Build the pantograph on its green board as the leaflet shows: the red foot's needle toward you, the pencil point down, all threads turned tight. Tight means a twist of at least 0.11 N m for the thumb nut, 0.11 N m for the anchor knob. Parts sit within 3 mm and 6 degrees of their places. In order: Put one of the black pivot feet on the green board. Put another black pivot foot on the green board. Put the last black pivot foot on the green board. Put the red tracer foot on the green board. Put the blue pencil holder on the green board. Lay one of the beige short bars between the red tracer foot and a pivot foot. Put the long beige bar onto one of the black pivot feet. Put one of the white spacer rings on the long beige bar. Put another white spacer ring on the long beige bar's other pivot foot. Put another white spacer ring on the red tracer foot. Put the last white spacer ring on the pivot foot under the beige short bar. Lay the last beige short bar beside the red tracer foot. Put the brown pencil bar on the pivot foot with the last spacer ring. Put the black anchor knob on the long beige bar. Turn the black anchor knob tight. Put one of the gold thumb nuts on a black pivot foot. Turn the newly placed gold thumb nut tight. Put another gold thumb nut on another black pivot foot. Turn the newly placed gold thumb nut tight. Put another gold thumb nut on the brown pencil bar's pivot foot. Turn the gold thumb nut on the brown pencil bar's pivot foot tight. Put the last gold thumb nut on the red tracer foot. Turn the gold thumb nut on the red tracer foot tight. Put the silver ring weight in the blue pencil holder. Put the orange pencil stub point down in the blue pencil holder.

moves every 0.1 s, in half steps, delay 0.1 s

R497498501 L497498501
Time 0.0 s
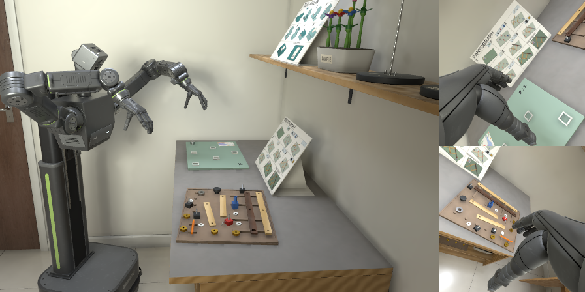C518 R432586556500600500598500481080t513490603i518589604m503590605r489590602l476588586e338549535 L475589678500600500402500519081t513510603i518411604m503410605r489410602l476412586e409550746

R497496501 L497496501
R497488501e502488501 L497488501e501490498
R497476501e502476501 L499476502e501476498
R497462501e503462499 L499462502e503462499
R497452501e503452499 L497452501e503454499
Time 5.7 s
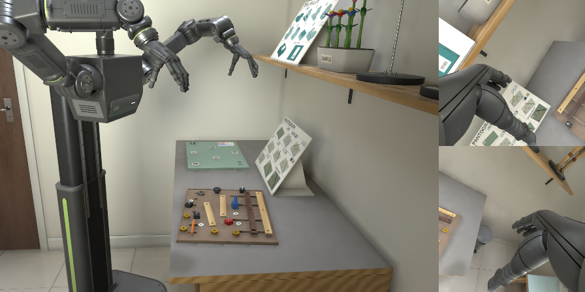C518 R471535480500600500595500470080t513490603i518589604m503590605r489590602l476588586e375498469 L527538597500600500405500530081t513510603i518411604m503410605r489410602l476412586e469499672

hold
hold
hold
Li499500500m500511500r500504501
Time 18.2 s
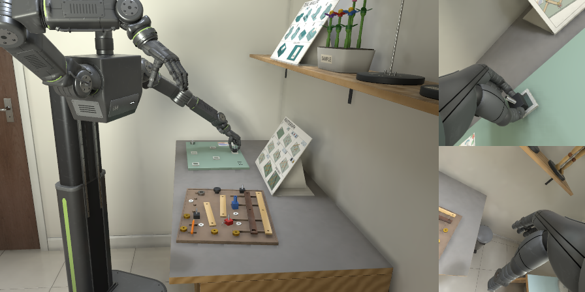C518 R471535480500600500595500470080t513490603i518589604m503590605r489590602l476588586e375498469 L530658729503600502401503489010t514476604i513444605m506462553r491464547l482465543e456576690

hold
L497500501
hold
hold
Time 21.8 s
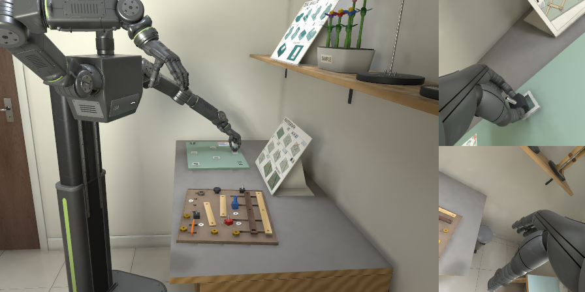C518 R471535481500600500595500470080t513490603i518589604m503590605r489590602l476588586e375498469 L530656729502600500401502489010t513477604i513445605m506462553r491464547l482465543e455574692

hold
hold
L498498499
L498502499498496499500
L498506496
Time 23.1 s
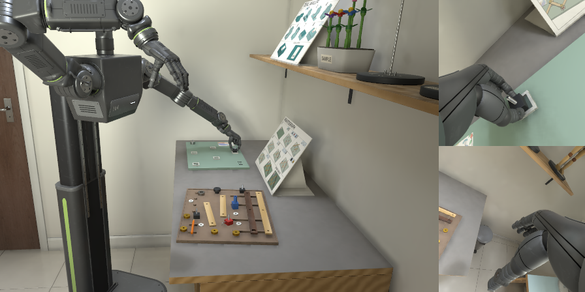C518 R471535481500600500595500470080t513490603i518589604m503590605r489590602l476588586e375498469 L530658729503600499401502487010t513477604i513445605m506462553r491464547l482465543e457576690

hold
hold
L497492501
L497486501
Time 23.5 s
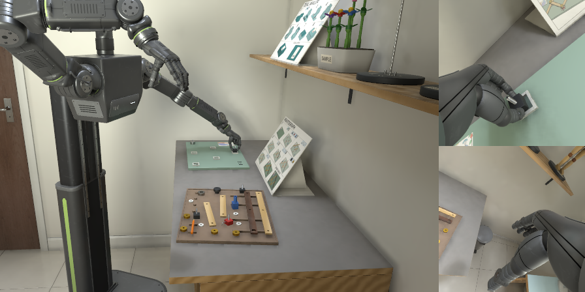C518 R471535481500600500595500470080t513490603i518589604m503590605r489590602l476588586e375498469 L530658729503600499401502487010t513477604i513445605m506462553r491464547l482465543e456576690

hold
L497492498
hold
hold
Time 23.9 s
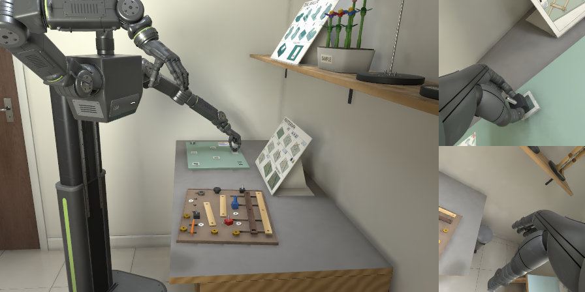C518 R471535481500600500595500470080t513490603i518589604m503590605r489590602l476588586e375498469 L530656729503600499401503487010t513477604i513445605m506462553r491464547l482465543e455573692

hold
hold
L497500501497500501500t502489498
L497504501
L497508501
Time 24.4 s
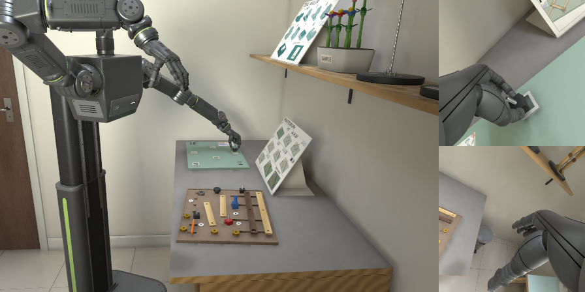C518 R471535481500600500595500470080t513490603i518589604m503590605r489590602l476588586e375498469 L530657729502600498401502487010t513477605i513445605m506462553r491464547l482465543e456575691

L498510499
L498510499
L498510499
L498498499
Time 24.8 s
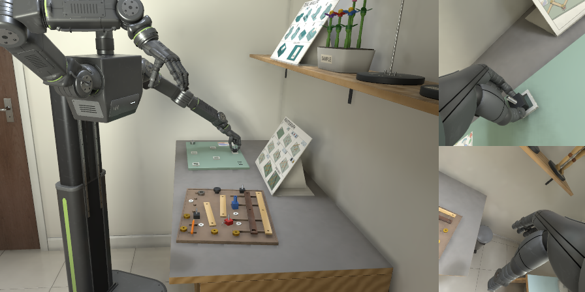C518 R471535481500600500595500470080t513490603i518589604m503590605r489590602l476588586e375498469 L530658729502600498401502487010t514477605i513445605m506462553r491464547l482465543e458577688

hold
hold
hold
hold
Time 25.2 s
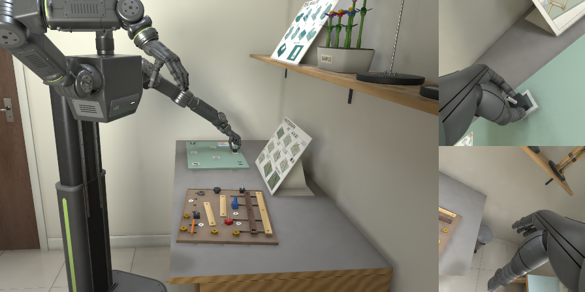C518 R471535481500600500595500470080t513490603i518589604m503590605r489590602l476588586e375498469 L530658729502600498401502487010t514477605i513445605m506462553r491464547l482465543e457576689

hold
L498492499
L498486499t500488497
hold
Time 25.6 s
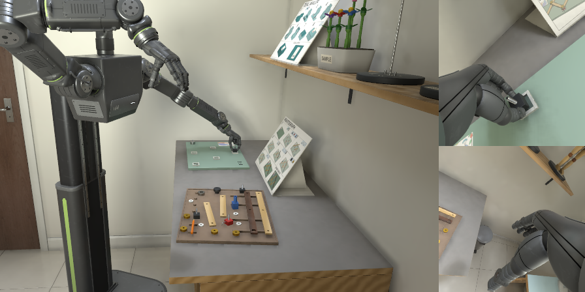C518 R471535481500600500595500470080t513490603i518589604m503590605r489590602l476588586e375498469 L530657729502600498401502487010t514477605i513445605m506462553r491464547l482465543e457576689

hold
hold
hold
L497496498498500499500
L499498495497500501500
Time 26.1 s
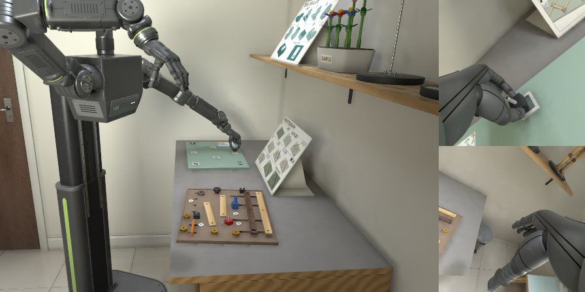C518 R471535481500600500595500470080t513490603i518589604m503590605r489590602l476588586e375498469 L530656729502600498401502487010t513477605i513445605m506462553r491464547l482465543e456574691

L498500492496502500500
L498504492497504501500
L499508495
L498510496
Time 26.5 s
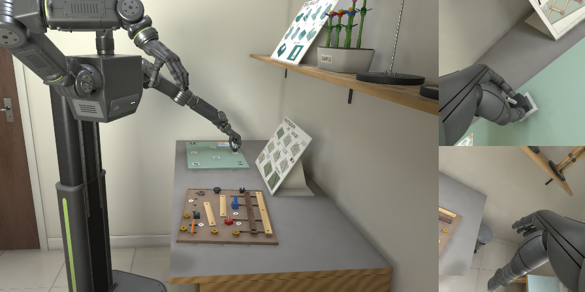C518 R471535481500600500595500470080t513490603i518589604m503590605r489590602l476588586e375498469 L530657728502600496401502488010t513477605i513445605m506462553r491464547l482465543e456575690

L498510499
L498508499
hold
hold
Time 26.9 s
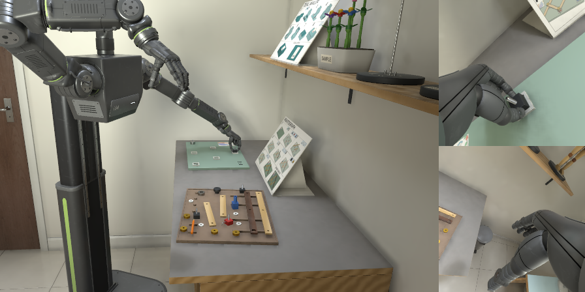C518 R471535481500600500595500470080t513490603i518589604m503590605r489590602l476588586e375498469 L530659728502600496401501489010t513477605i513445605m506462553r491464547l482465543e460578686

hold
Lt500489497i501510497
Lt500495499i500504499
Lt500501500i500499500
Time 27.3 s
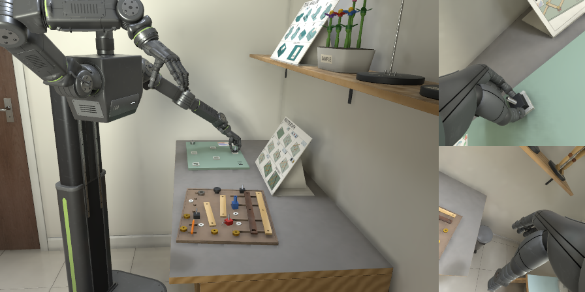C518 R471535481500600500595500470080t513490603i518589604m503590605r489590602l476588586e375498469 L530659728502600496401501489010t513477605i513445605m506462553r491464547l482465543e460579685

hold
Lt500502500i500499500
Lt500502500i500498500
Lt500504500i500496500
Lt500505500i500495500m500501504r500500501l500502502
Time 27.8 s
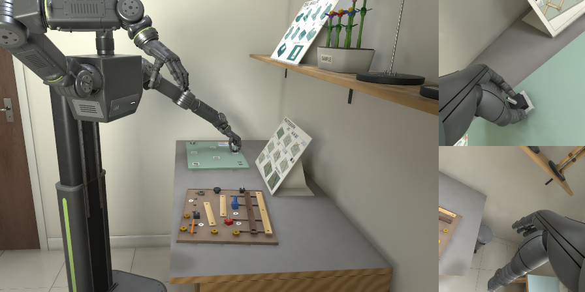C518 R471535481500600500595500470080t513490603i518589604m503590605r489590602l476588586e375498469 L530659728502600496401501489014t513479605i513442605m506462553r491464547l482465543e460579685

Li500497500m500500505r500502505l500501502
Lm500500506r500501504l500501504
Lm500500505l500501502
L497476501m500500504r500500502l501502503
